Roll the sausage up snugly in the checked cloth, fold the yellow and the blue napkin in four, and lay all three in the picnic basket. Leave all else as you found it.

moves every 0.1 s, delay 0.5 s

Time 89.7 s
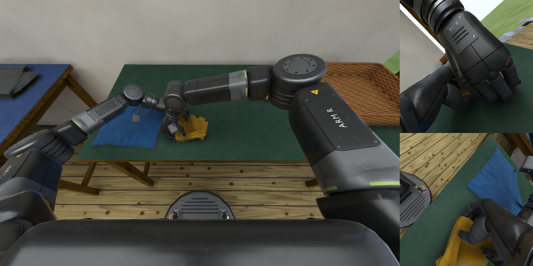C559 R476628320538592501408538499035t515521625i521571625m504572625r488572621l472574610e554552311 L477628342539592500408539499033t515476624i521429625m504429625r487428621l472426609e393586282 E500554

R501480499 L501481499t500505501
R505470500501501501500 L499471499t500501500
R514466501501503504500i500499500 L495467499t500498500
R525471501501506508500 L490473499
R535482503501509512500e554493493 L486484499e491490496
R541491503501512514500 L483494499
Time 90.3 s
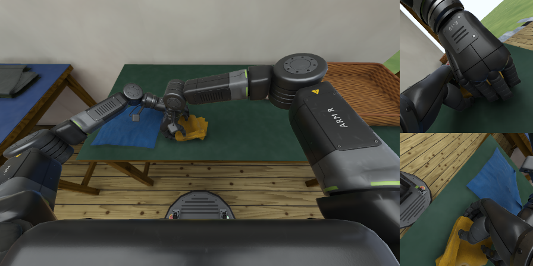C559 R476625320538592501408538499035t515522624i521572625m504572625r488572622l473574609e555550311 L478625342539592500408539499036t515480625i521429625m504429625r487428621l472426609e392584282 E500554

R543494503502512515500 L481497499
R541494504502512515500 L482499497
R539494507502512515500 L484498495
R533496512501513513500 L489498493
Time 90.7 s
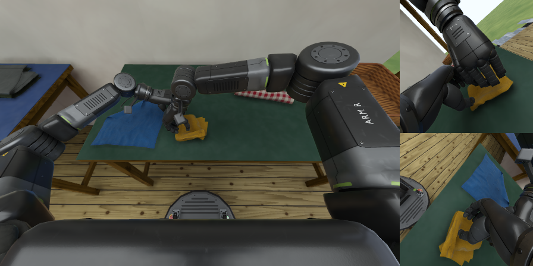C559 R485615321529596500405529507034t515522624i521571625m504572625r488572622l473574609e569546309 L474615342539592500408539499035t515478625i521429625m504429625r487428621l472426609e389580282 E500554

R525497516501515508500 L495499491500500502500
R516498519501517504500e514499491 L500500488500500504500
R510498522500519502500e504496497 L503500486500500505500
R506498525500519500500 L506500485500500506500
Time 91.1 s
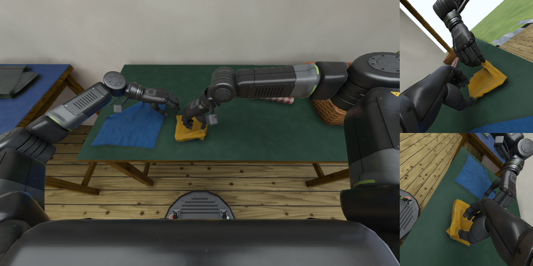C559 R499613323508600500403508524034t515522624i521571625m504572625r488572622l473574609e594549301 L466615341539592500408539499034t515478625i521429625m504429625r487428621l472426609e385579279 E500554

R504499527500519500500 L508500484500500506500
R503499529501519500500 L509500483500500506500
R503500529500519500500 L510500482500500505500
R502499529500519500500 L511500482500500505500
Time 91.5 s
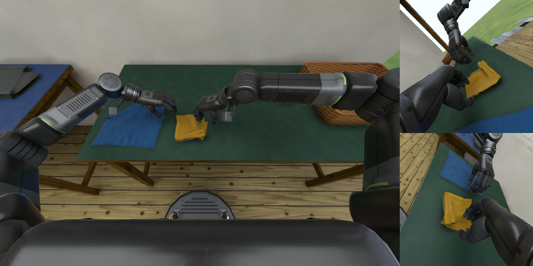C559 R507612331500600500411500545034t515522624i521571625m504572625r488572622l473574609e602550296 L465615337535594500406535499034t515478625i521429625m504429625r487428621l472426609e383578276 E500554

R502499529500519500500 L510501481500499505500
R502498526501518499500 L509500484500499505500
R501499519501513499500e489498506 L507499487500500504500e498493502
R501499511501508500500e493497504 L504499492
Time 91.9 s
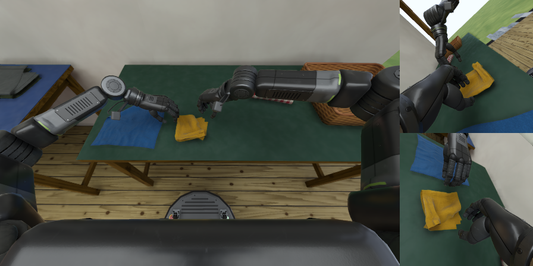C559 R508613342500600500426500567034t515522624i521571625m504572625r488572622l473574609e599550298 L468616331528596500404528499034t515478625i521429625m504429625r487428621l472426609e381576276 E500554

L502499496500500501500
hold
hold
hold
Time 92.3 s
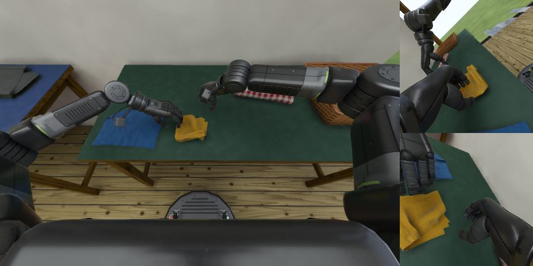C559 R509612353500600500443500582034t515522624i521571625m504572625r488572622l473574609e594551301 L471617325521598501402521498034t515478625i521429625m504429625r487428621l472426609e381574275 E500554

hold
hold
L501499499
L502499499
hold
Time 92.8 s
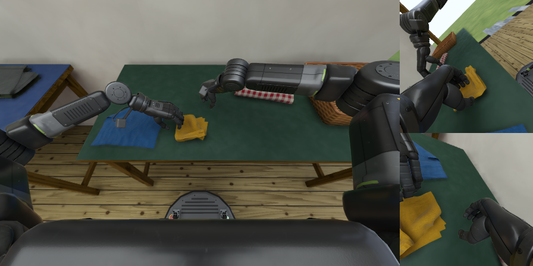C559 R509612354500600500446500584034t515522624i521571625m504572625r488572622l473574609e593550301 L472616324520598500402520498034t515478625i521429625m504429625r487428621l472426609e380573276 E500554

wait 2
Ri500501500
Rt515505500i501511501m500504501r500501500
Rt540526492i502533497m499526503r499512502l498504500
Rt551546477i504553486m500551498r498533501l494518497
Rt536560461i505557474m500563485r496556487l490534489
Rt501561455i503536478m501548480r496557475l491537482
Rt488540469i502517485m501526484r497538477l494529480
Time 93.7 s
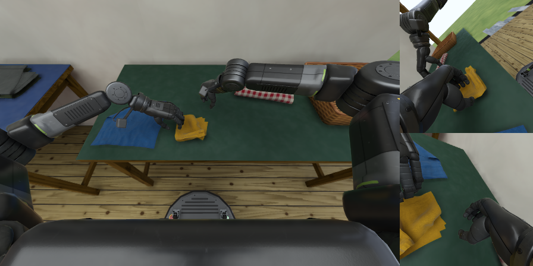C559 R509612354500600500446500584035t516522624i521572625m504572625r488572622l473574609e593550301 L472616324520598500402520498034t515478625i521429625m504429625r487428621l472426609e381573276 E500554

Rt492516487i500503497m500513488r499512491l498511491
Rt498502499i499492506m500503497l499504496
Rt503498502i498470514m500483509r501487509l500497503
Rt504495503i497452508m500456513r503467513l503483509
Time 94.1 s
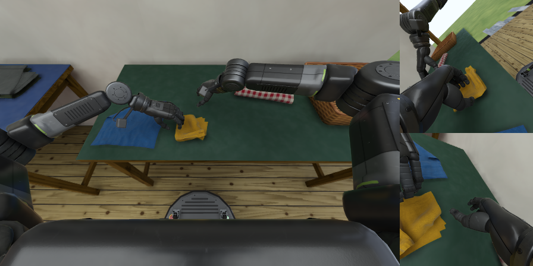C559 R509612354500600500446500584043t572574596i526632608m504631620r484617618l465600604e593550301 L472616324520598500402520498034t515478625i521429625m504429625r487428621l472426609e381573276 E500554

Rt503496504i498455499m500445504r503450506l506464508
Ri499471491m500457494r503454496l506457499
Rt501499501
Rt501498501m500492496
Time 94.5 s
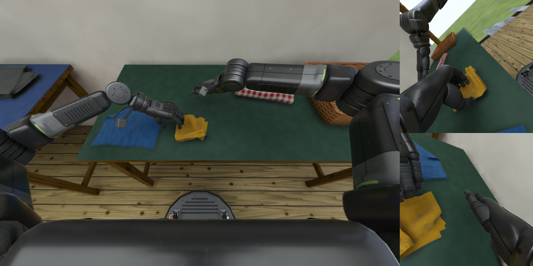C559 R509612354500600500446500584025t561601575i526634605m504648607r483639603l461618590e593550301 L472616324520598500402520498034t515478625i521429625m504429625r487428621l472426609e381573276 E500554

Rt499499500r500496498l501496497
Rt501498501m500494503r501495503l499496503
Rm500499503l501496503
Rm500508502r501502503l502496502
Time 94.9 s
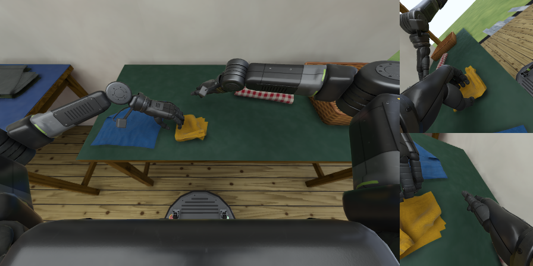C559 R509612354500600500446500584000t564597579i523583606m504589613r486585610l467577596e593550301 L472616324520598500402520498034t515478625i521429625m504429625r487428621l472426609e381573276 E500554

Rm500512502r500512502l502503502
Rm500512501r499512502l499510502
Rm500513500r499512501
Rm500513500r498512500l498510501
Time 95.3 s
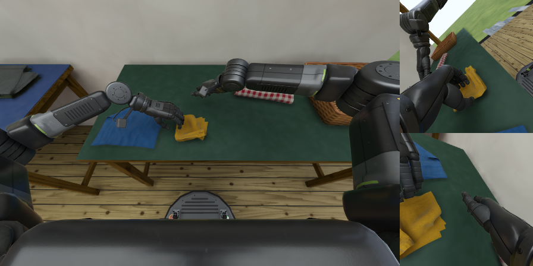C559 R509612354500600500446500584000t564595580i523581605m504582613r487577609l468569594e593550301 L472616324520598500402520498034t515478625i521429625m504429625r487428621l472426609e381573276 E500554

Rm500513499r499512499l498510500
Rm500512498r499513499l498510500
Rm500510499r499513498l498510499
Rm500507500r499511498l498510498
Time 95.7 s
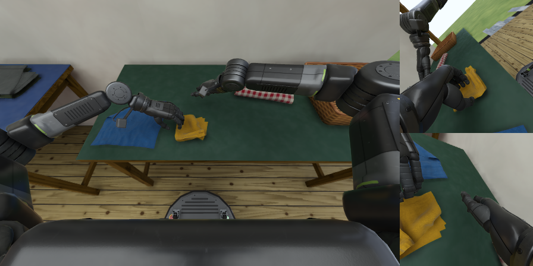C559 R509612354500600500446500584000t565595580i523581605m504595615r487588612l469573597e593550301 L472616324520598500402520498034t515478625i521429625m504429625r487428621l472426609e381573276 E500554

Rm500505500r499508499l498510498
Rm500505500r500506499l499508498
Rm500505500r500505500l499506499
R496502498500501500500m500504500r500505500l499505499 L502501498500500501500t500493500i500505500m500505500r500505500l500506500
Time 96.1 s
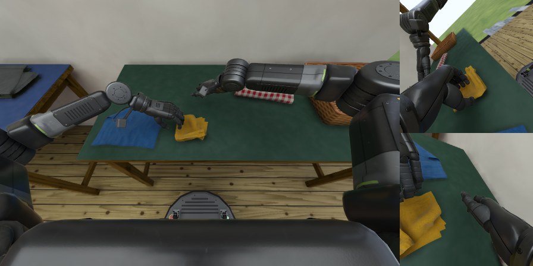C559 R509612354500600500446500584000t565595580i523581605m504611614r486603611l467586598e593550301 L472616324520598500402520498034t515478625i521429625m504429625r487428621l472426609e381573276 E500554

R489507497500502500500m500504500r500504500 L503504497500500502500t500489500i500511500m500511500r500511500l500511500
R480514495500504500500m500504500r500504500l499503500 L505508495500500504500t500494499i500502500m500501500r500506500l500505500
R473519493500505500500m500504500r500504499l500503500 L507511494500500505500t501484495i500507498m500504498r500506500l500505500
R470522491500505500500m500504500r499504499l500503500 L508512493500500506500t500497500i500504500m500504500
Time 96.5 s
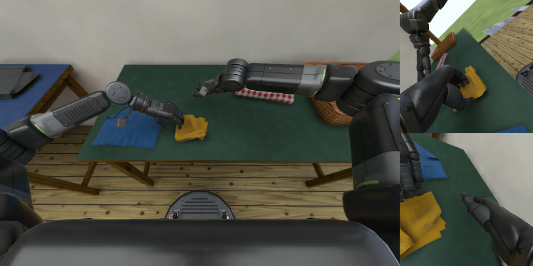C559 R509612354500600500446500584000t566595580i523581605m504619614r485614610l465597595e593550301 L472616324520598500402520498034t515478625i521429625m504429625r487428621l472426609e381573276 E500554

R472521492500505500500m500504500r499504499l500503500 L508513493500500506500t501492498i500506499m500504500r500503500
R478520493500504500500m500504500r499504499l499503499 L506513494t502485494i500509497m501505498
R487516494m500504499r500504499l499504499 L504513496501500502500t500503501i500499500m501500500
R493515495m500505499r500504499l499504499e492508501 L502513498t500497500i500502500m500502500
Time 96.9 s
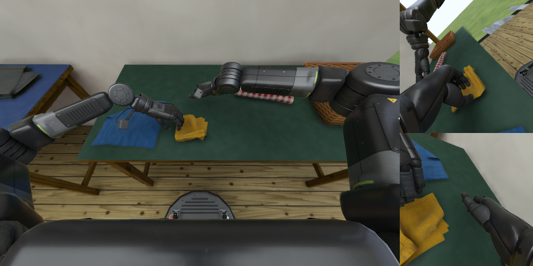C559 R503616353500600500449500586000t566595580i523581605m504624614r485620610l463602595e587554304 L473619323517599500401517498020t515469624i521435625m504434625r487436622l472434609e382573277 E500554

R497514496m500505499r500504499e494505501 L501512499t498511504i500496502m500499502
R498512496m500504499r500504499l500503499e496507500 L501510500500500500500t500501501i500499501r500504500l500504500
R499509497m500504499r500504499l499504498e498507500 L501509499t499507502i500498501m500500501r501500500l501500500
R499505498m500505498r500504498 L501505499r500499500
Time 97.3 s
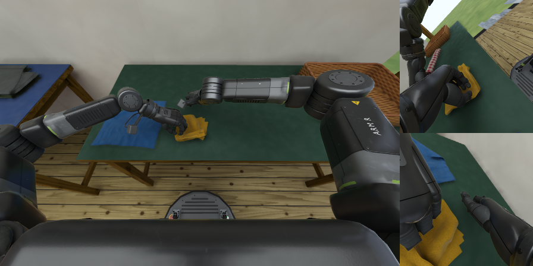C559 R493625350500600500455501589000t566595580i523581605m504630614r484625608l463606594e578560307 L475625321510599500401510498000t517455620i521444623m504440624r487439622l472437609e384575279 E500554

R500502499r500504498l499503498 Ll500498500
Rm500504498r499504498l500503499 Lt500504501
Rm500504498r499504498l500503499 Lt500505501
R501499499m500504498r499504498l500503499
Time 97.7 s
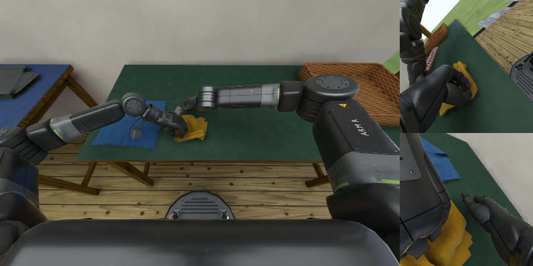C559 R491631349501600500455501589000t566595580i523581605m504635613r484631607l462611593e577562307 L476630321510599500401510498008t515463624i521440625m504439625r487441622l472439609e384577279 E500554

Rm500504498r500504497l499503497 Lt500506501
R502500497m500504498r500504497l499504497
R503501494m500504497r500504496l499504497 Lt499507501
R504502491501501501500m500504497r500504497 Lt499507502
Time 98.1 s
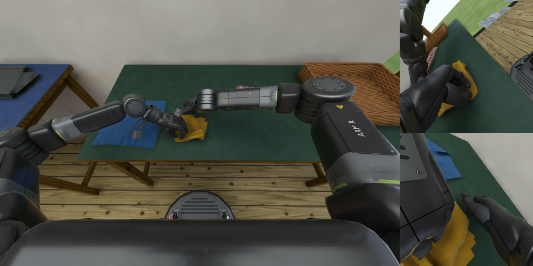C559 R491632349500600500455501589003t566595580i523581605m504643609r483638603l462617590e576563307 L476630321510599501401510498009t515464624i521440625m504440626r487439622l472437609e384577279 E500554

R504503489m500504496r500503497l500502498
R505502488m500504497 Lt499507502
R505501488m500503497
R505500488
R505499488
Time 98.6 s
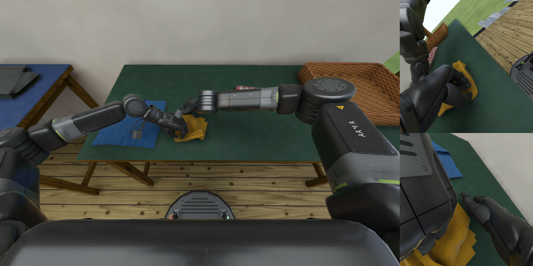C559 R492632347500600500455500589005t566595580i523581605m504649606r483643599l460622587e578564307 L476630321510599501401510498010t515465624i521440625m504440626r487439622l472437609e384577279 E500554

R505499488 Lt500507502
R506499488
R508499490
R510499493e509496497 Lt500507501
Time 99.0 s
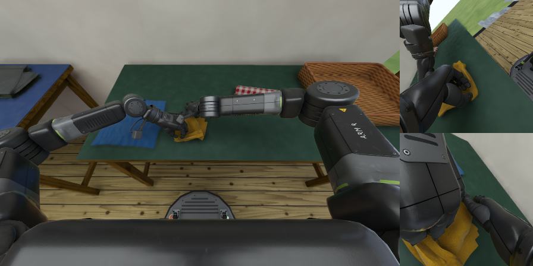C559 R493633342499600501455499590007t566595580i523581605m504653602r483645597l460623585e580565306 L476630321510599501401510498011t515466624i521440625m504440626r487439622l472437609e384577279 E500554

R511499496
R512498499
R513498500
R512498500
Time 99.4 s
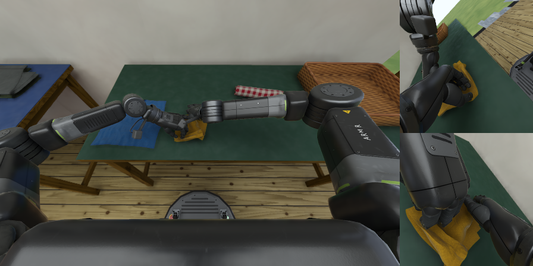C559 R496633338499600501456499590007t566595580i523581605m504653602r483645597l460623585e583565305 L476630321510599501401510498011t515466625i521440625m504440626r487439622l472437609e384577279 E500554

R510499500
R507499500
R504499500
hold
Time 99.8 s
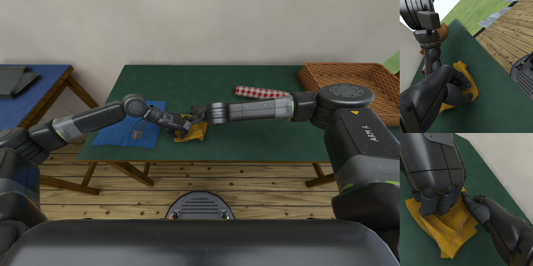C559 R500633338499600500455499589008t566595580i523581605m504653602r483645597l460623585e587564303 L476630321510599501401510498012t515467624i521440625m504440626r487439622l472437609e384577279 E500554

hold
hold
hold
hold
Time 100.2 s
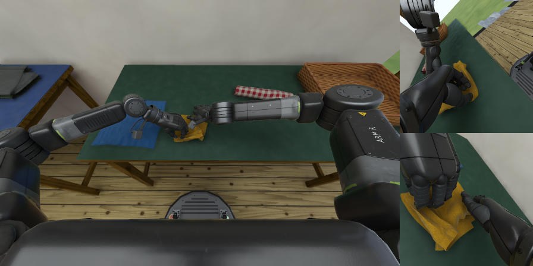C559 R503633338500600500455499590007t566595580i523581605m504653602r483645597l460623585e590564302 L476630321510599501401510498012t515467624i521440625m504440626r487439622l472437609e384577279 E500554

hold
Lt500505501
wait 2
R502499499
R505499499
R509499500
R512499500
R513499500
R513499499500499500500
R513499499 Lt500505502
R512499499e509494496
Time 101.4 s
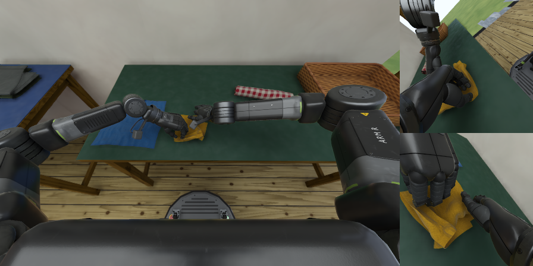C559 R505633338499600500455499589008t566595580i523581605m504653602r483645597l460623585e592564301 L476630321510599501401510498012t515467624i521440625m504440626r487439622l472437609e384577279 E500554

R512498500
R513497501499500499500
R517492503 Lt500505501
R521488505
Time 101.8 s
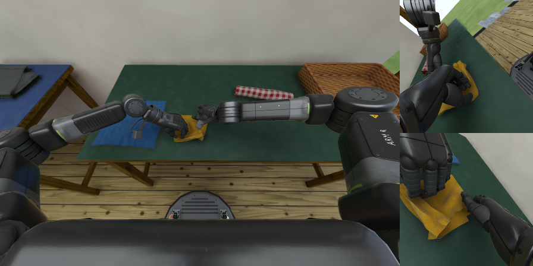C559 R510633338499600500455499589007t566595580i523581605m504653602r483645597l460623585e596563299 L476630321510599501401510498012t515467624i521440625m504440626r487439622l472437609e384577279 E500554

R519487505
Lt500505500
hold
hold
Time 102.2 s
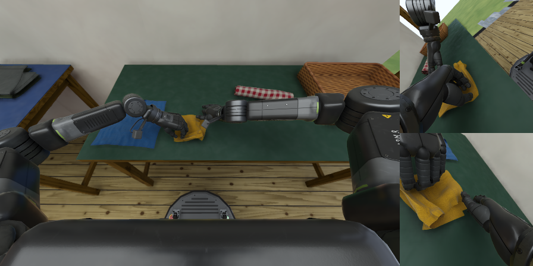C559 R515632339500600500455500589007t566595580i523581605m504653602r483645597l460623585e600560297 L476630321510599501401510498012t515467625i521440625m504440626r487439622l472437609e384577279 E500554

R500499499 L500499499t500504501
hold
hold
hold
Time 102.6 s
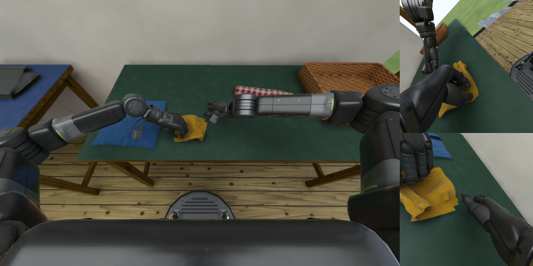C559 R520629340500600500455500589008t566595580i523581605m504653602r483645597l460623585e604558295 L476630321510600501401510498012t515467624i521440625m504440626r487439622l472437609e384577279 E500554

Lt500501500
R502498500
R508494502 Lt499500500
R513490504
R514490504501501501500 Lt500499500
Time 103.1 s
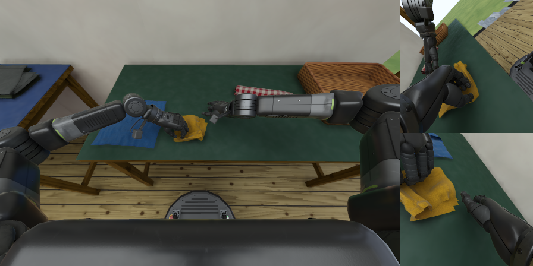C559 R520629340500600499455501589008t566595580i523581605m504653602r483645597l460623585e604558294 L476630321510600501401510498014t515469625i521440625m504440626r487439622l472437609e384577279 E500554

R511492503
R506495501500500500500
hold
Lt500499500
hold
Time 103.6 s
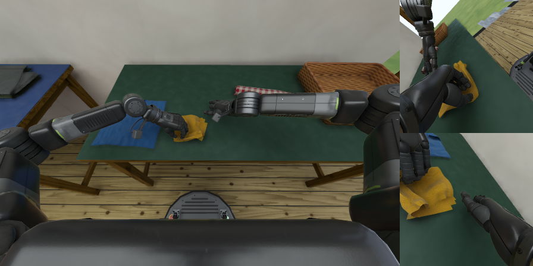C559 R524627341500600500455500589008t566595580i523581605m504653602r483645597l460623585e607556292 L476630321510600500401510498013t515468625i521440625m504440626r487439622l472437609e384577279 E500554

hold
Rt504496503i500501504m500499501
Rt512472518i499507513m500492508r500497504l500499501
Rt501441536i499518519m500480517r502488512l502496505
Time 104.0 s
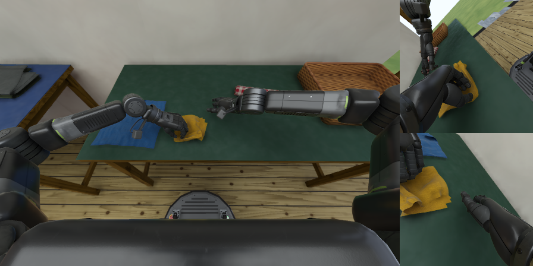C559 R526625342500600500455500589008t566595580i523581605m504653602r483645597l460623585e608555291 L476630321510600500401510498013t515468625i521440625m504440626r487439622l472437609e384577279 E500554

Rt469417540i498521514m500465520r503479517l506491510 Lt501499500
Rt445424527i499512506m500465515r504475517l510484515
Rt449448508r503475513l508489510
Rt471473498i500502500m500488502r502482507
Rt488488497l502496503
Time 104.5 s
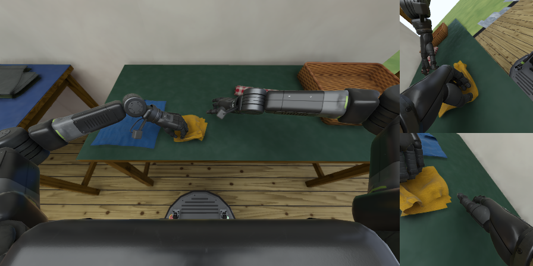C559 R526625342500600500455500589033t576569598i522590619m504644610r483641602l461622587e608555291 L476630321510600501401510498012t515467625i521440625m504440626r487439622l472437609e384577279 E500554

Rm500497500
hold
Rt499501500i500497501m500499500r500498500l501499500 Lt500501499
R500494499t499506501i500491501m500494500r500493500l501496503 L500491499t500507499i500494500m500494499r500495500l500495500
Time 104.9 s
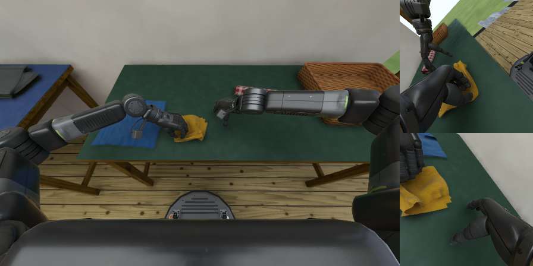C559 R526625342500600500455500589096t520492624i521604625m504609625r487610621l470607600e608555291 L476630321510600501401510498011t515466625i521440625m504440626r487439622l472437609e384577279 E500554

R500485499t499511501i500486501m500488500r500488500l501492504 L500478500t500514499i500489500m500489499r500490500l500490500
R501477499500501500500t500515501i500488500m500488500r500487500l500493504 L500467502500498500500t500514500i500487500m500487500r500487500l500489500
R502475499500502500500t500514501i500489500m500488500r500487500 L500463504500495500500l500491500
R502480499500503500500t500512500i500489500m500488500r500487500l500494503 L500471506500490500500t500503500
R502488500500505500500t500512500i500488500m500488500r500487500l500490503e499492501 L499483508500485501500t500501501
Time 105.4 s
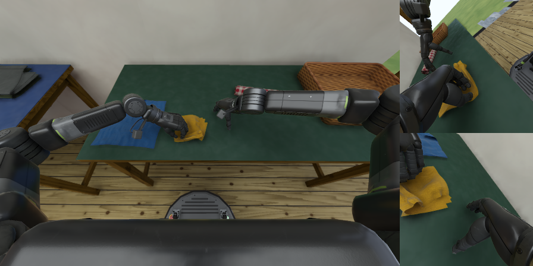C559 R526625342500600500455500589096t515488623i521604625m504606625r487606621l472604602e608555291 L476630321510600500401510498012t515466624i521440625m504440626r487439622l472437609e384577279 E500554

R502495500500506500500t500511500i500489500m500488500r500488500l500489502 L499494509499481501500
R502498501500506500500t500509500i500495500m500490500r500495500l500489501 L499498510499480501500
R502498500500506500500t500502500i500496500m500495500r500496500l500490500 L499498510499480501500
R502499500500506500500t500502500m500496500l500495500 L499498510499480501500e500495501
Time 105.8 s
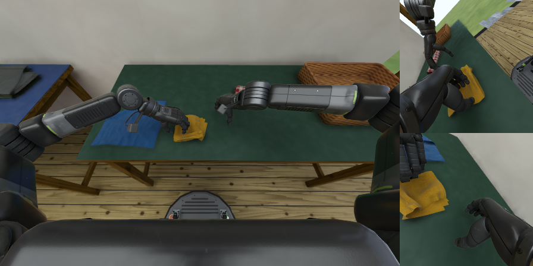C559 R526616342500600500457500590066t515506625i521585626m504589625r487587621l472595607e609551291 L476617323510600501401510491040t515481624i521426625m504426625r487425622l472424609e383572280 E500554

R502498500500506500500t500502500i500497500m500499500l500496500 L499498510499480501500
R503498500500506500500t501512498i500493499m500496499 L499498511499480501500
R503498500500506500500t500502500i500499500m500499500 L500499511499480501500
R503499500501506500500t500499500i500502500 L499498511499480501500
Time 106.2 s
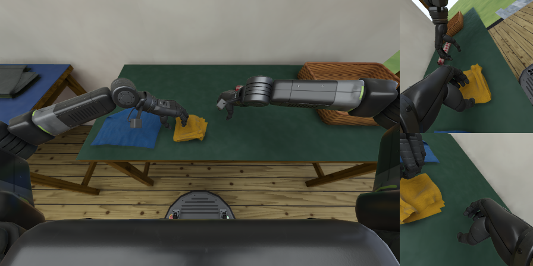C559 R527615342500600500464500593044t515517625i521576626m504577625r488577621l472582609e609550291 L475615326508600502405508469040t515481625i521426625m504426625r487425622l472423609e382570279 E500554

R502498500501506500500m500501500 L499498511500480501500
R502498500500506499500m500501500 L499498511500480501500
R502498500500506499500 L500498510499480501500
R503498500500506500500 L499498511499480501500
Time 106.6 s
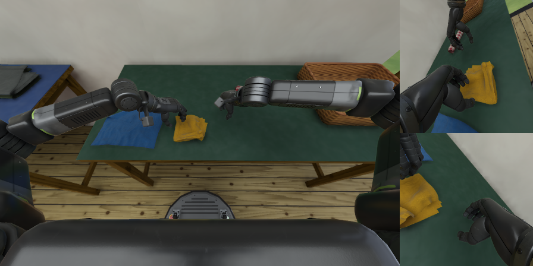C559 R528615343500600500472500596034t515523624i521571625m504573625r488575621l472577609e608550292 L475615331506600502418506444040t515481625i521426625m504426625r487425622l472423609e383570280 E500554

R503498500500506500500 L499498511499481501500
R503498500500506500500 L499498511499480501500
R502498500500506500500 L500498510499480501500e512500512
R503498500500506500500 L499498510499480501500
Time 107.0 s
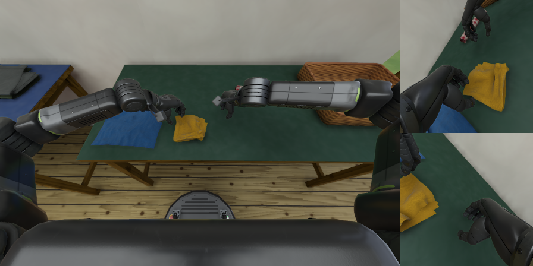C559 R529615343500600500481500598040t515520624i521574625m504574625r488575621l472577609e607551292 L474615336504600502439504421040t515481625i521426625m504426625r487425622l472423609e386572283 E500554

R503498500500506500500 L499498511499481502500
R503498500500506500500 L499498511499481502500
R502499500500506500500 L499498509499483501500
L499498507500487501500
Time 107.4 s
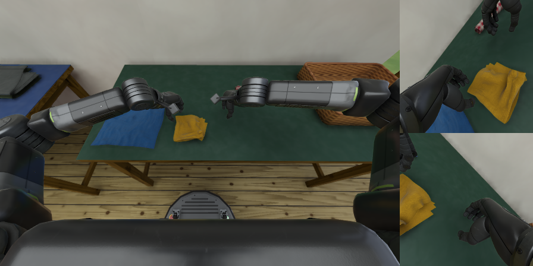C559 R530614343500600500488500599040t515520624i521574625m504574625r488575621l472577609e606551293 L474614340502600501459502409040t515481625i521426625m504426625r487425622l472423609e390573287 E500554

R500499499500502500500 L500499503500492501500
L500499501
hold
hold
